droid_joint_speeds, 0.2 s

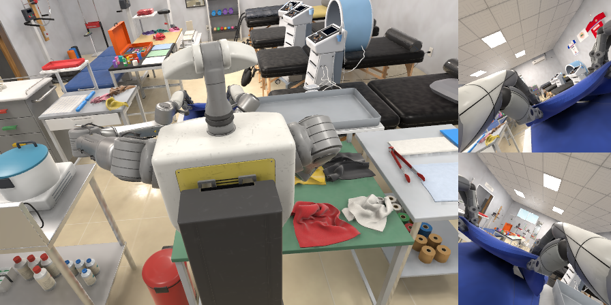R joints 38 14 -31 95 -10 -46 49, 793 -33 406, 64 28 -71, 73 8 68, 3, tips 16 37 135, 25 56 136, 10 56 136, -12 52 131. L joints 59 56 -74 93 -23 -32 115, 803 157 406, 63 -31 -71, -72 11 -69, 3, tips 16 -35 135, 25 -54 136, 4 -54 137, -11 -50 130. Torso joints 863. Base. Camera -543 -16 1028, 82 1 -57, -6 -99 -10

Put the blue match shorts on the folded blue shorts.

[-0.18, -0.01, -0.06, 0.15, -0.19, 0.03, 0.08, 1.00, 0.000, 0.000, 0.000, 0.000, 0.000, 0.000, 0.000, 0.000, 0.000, 0.000, 0.000, 0.000, -0.21, 0.02, 0.11, 0.14, -0.24, -0.10, 0.05, 1.00, 0.000, 0.000, 0.000, 0.000, 0.000, 0.000, 0.000, 0.000, 0.000, 0.000, 0.000, 0.000, 0.000, 0.000, 0.000, 0.00]
